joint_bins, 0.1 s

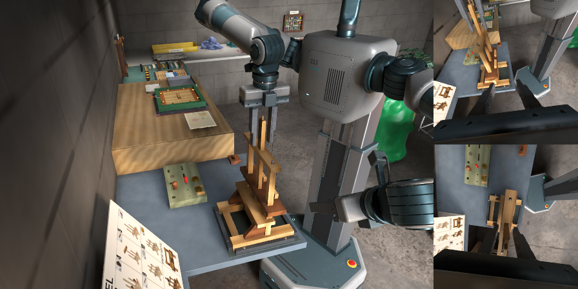R joints 118 5 -105 96 -63 77 15, 523 86 338, 0 0 -100, -94 35 0, 41. L joints 72 65 -68 90 -49 92 -84, 532 335 267, -27 -70 -66, -94 35 0, 60. Torso joints 794. Base. Camera 1054 623 759, -49 -71 -50, -81 58 -3

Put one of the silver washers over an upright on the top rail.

131 128 131 124 132 133 126 82 128 128 128 128 128 128 128 119 128 128 128 128
